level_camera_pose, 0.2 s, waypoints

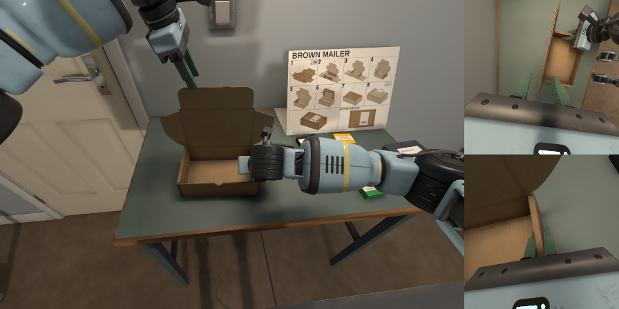R 71 474 391, -2 79 61, 100 0 3, 9. L -94 205 444, 27 95 14, 2 14 -99, 40. Base. Head -6 47. Camera 505, 0 73 68, 100 0 0
R518619348498579561600500503009 L477551361527595514502514401040 B500500500 E500500

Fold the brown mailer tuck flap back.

R518621348499580560600500503000 L476557362526595515503515401040
